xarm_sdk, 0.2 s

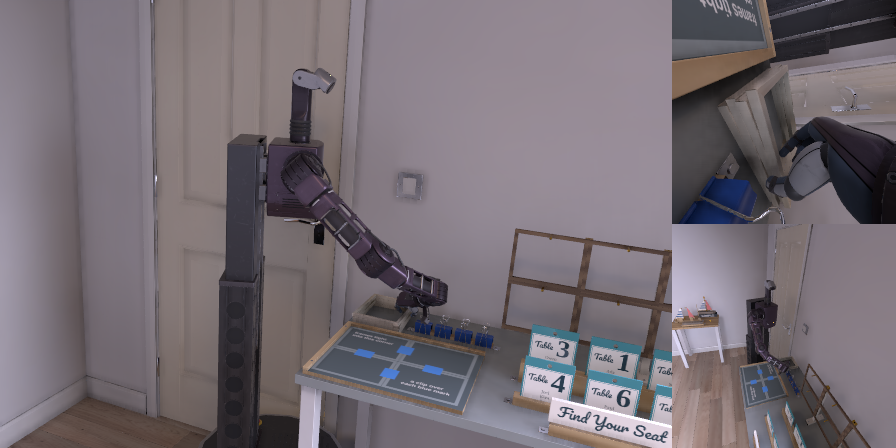R 425 13 43, 15 64 -76, -91 39 14, 17, tips 12 19 104, 13 60 105, 5 36 62, -9 34 56, -18 33 50. Base. Camera 170 -1879 838, 0 97 -26, 100 1 6
arm.set_servo_cartesian([424.6, 12.9, 42.9, 169.2, 39.6, -120.0])
arm.set_gripper_position(177)
arm.move_thumb(12.3, 18.6, 104.2)
arm.move_index(13.0, 59.6, 105.4)
arm.move_middle(5.1, 36.4, 62.1)
arm.move_ring(-8.6, 33.6, 55.6)
arm.move_little(-17.6, 33.1, 50.1)
base.move(0.0, 0.0, 0.0)

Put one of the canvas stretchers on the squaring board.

arm.set_servo_cartesian([424.8, 12.6, 43.0, 169.4, 39.6, -119.9])
arm.move_thumb(12.4, 18.7, 104.2)
arm.move_index(12.9, 59.8, 105.4)
arm.move_middle(5.0, 36.3, 61.3)
arm.move_ring(-8.7, 33.6, 54.8)
arm.move_little(-18.1, 33.1, 49.4)
base.move(-0.1, 0.1, 0.0)
